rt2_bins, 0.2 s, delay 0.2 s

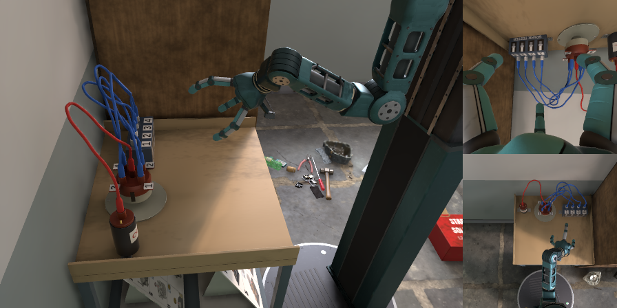R 446 -162 199, 73 -30 -61, 60 71 37, 133, tips 0 -75 153, 65 37 152, -65 37 152. Base. Camera 659 632 705, -26 -74 -62, -96 29 5

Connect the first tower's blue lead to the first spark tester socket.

1 128 128 128 128 128 128 25 128 128 128 128 128 128 128 128 128 128 128 128
